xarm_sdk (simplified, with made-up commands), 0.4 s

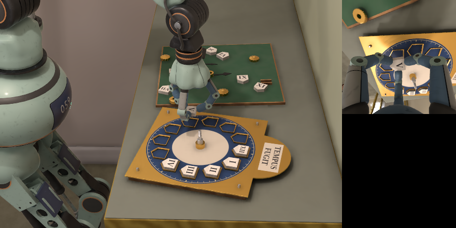R 441 -118 52, 0 1 -100, 76 -65 -1, 27, tips 0 -23 132, 18 10 132, -19 9 132. Base. Camera 597 -1147 781, -16 80 -57, 99 16 -5
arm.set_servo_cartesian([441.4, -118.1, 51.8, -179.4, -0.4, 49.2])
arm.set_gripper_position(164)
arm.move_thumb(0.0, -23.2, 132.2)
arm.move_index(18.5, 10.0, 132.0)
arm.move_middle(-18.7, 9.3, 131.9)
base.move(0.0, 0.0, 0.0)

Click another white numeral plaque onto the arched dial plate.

arm.set_servo_cartesian([403.0, -203.5, 46.4, -179.3, 0.4, 43.6])
arm.set_gripper_position(75)
arm.move_thumb(0.0, -16.1, 129.1)
arm.move_index(9.5, 3.0, 125.1)
arm.move_middle(-11.0, 3.8, 127.4)
base.move(-0.1, 0.2, 0.0)
